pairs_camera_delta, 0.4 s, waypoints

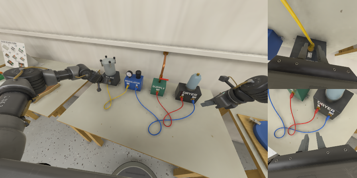R 398 80 495, -20 38 90, 89 -32 33, 26. L -243 -59 822, 18 12 98, -96 -20 20, 31. Base. Camera 1433, 0 -72 -70

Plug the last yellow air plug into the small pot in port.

R: position x=+0 y=+1 z=+0 | L: position x=-20 y=+5 z=-92 | base forward=+0 left=+0 turn_left=+0.0
